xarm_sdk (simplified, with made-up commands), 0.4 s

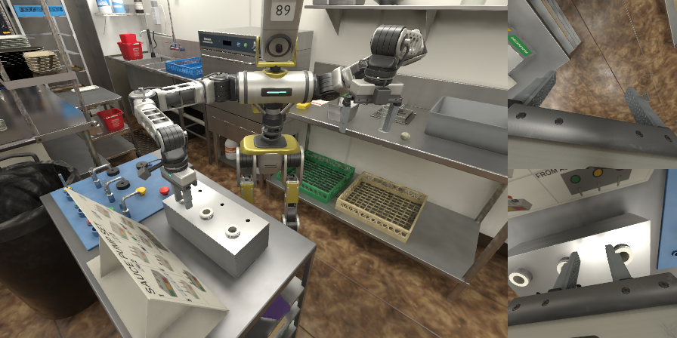R 483 -315 156, 1 1 -100, -70 -71 -1, 42. L 452 199 372, 0 0 -100, 0 100 0, 110. Base. Camera 1055 -130 646, -83 4 -55, 5 100 0
right.set_servo_cartesian([483.1, -315.3, 156.0, -179.3, -0.3, -44.7])
right.set_gripper_position(324)
left.set_servo_cartesian([452.0, 198.7, 372.0, -179.9, 0.0, -179.9])
left.set_gripper_position(850)
base.move(0.0, 0.0, 0.0)

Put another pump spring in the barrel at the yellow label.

right.set_servo_cartesian([430.6, -399.2, 151.5, -179.5, -0.1, -44.7])
left.set_servo_cartesian([451.9, 198.7, 372.2, -180.0, 0.0, -179.9])
